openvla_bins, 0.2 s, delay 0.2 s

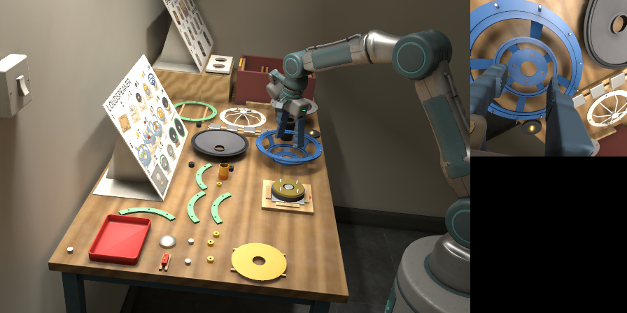R 147 -70 1575, -17 80 57, -63 -53 56, 68. Base. Camera 762, 8 -87 -49

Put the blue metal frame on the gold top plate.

127 136 132 128 128 128 193 128 128 128
